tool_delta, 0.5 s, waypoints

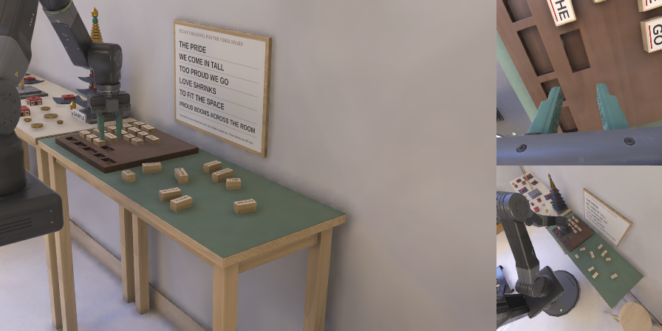R -380 513 1658, 0 100 1, 89 0 46, 38. Base. Camera 1324, 1 34 94, 100 -3 0

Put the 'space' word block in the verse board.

R300527493500500566500 B500500500
